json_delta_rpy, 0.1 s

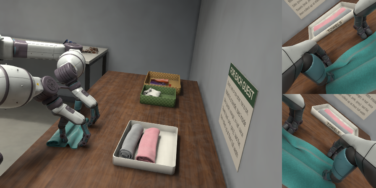R 721 -119 821, -3 -1 -100, 99 12 -3, 49, tips 22 27 153, 30 97 154, 6 96 154. L 713 63 821, -3 0 -100, -100 2 3, 21, tips 22 -37 153, 30 -79 154, 6 -78 154. Base. Camera 1093 -1069 1402, -10 94 -33, 99 14 9

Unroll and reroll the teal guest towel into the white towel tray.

{"right": {"grip": 0.40, "thumb": {"thumb_x": -0.2, "thumb_y": -1.3, "thumb_z": 0.3}, "index": {"index_x": 0.0, "index_y": -0.9, "index_z": 0.0}}, "left": {"grip": 0.18}}
